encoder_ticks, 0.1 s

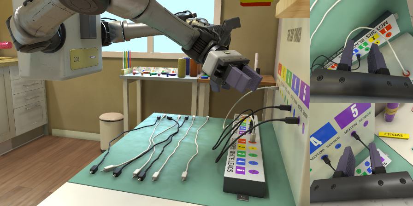R joints 110 37 -124 101 38 -82 -67, 658 -300 224, 72 -53 -45, -60 -80 -1, 30. L joints 97 17 -102 86 88 -83 18, 581 44 156, 14 10 -99, 77 62 17, 30. Torso joints 378. Base. Camera 628 -980 323, -26 94 -22, 96 27 1
3300,2472,634,3195,2486,1118,1283,30,3155,2237,884,3021,3055,1106,2250,30,378,0,0,2048

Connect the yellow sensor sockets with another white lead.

3300,2464,631,3192,2535,1025,1333,30,3174,2234,861,3042,3080,1027,2207,30,377,0,0,2048
